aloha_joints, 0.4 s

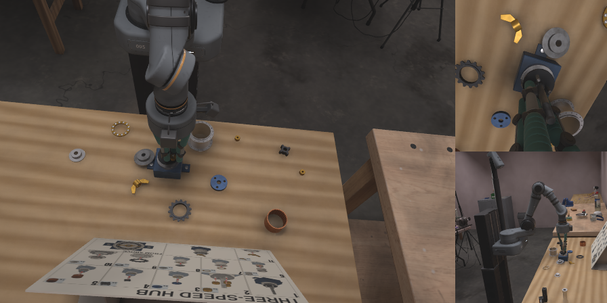R joints -27 21 15 133 -10 37 26, 458 99 86, 0 0 -100, -49 -87 0, 19. Torso joints 775. Base. Camera 868 162 795, -52 9 -85, -3 99 12
[-0.474, 0.365, 0.261, 2.329, -0.173, 0.642, 0.458, 0.15, 0.775, 0.000, 0.000, 0.000]

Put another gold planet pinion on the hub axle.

[-0.465, 0.354, 0.208, 2.307, -0.195, 0.729, 0.435, 0.17, 0.775, 0.000, 0.000, 0.000]
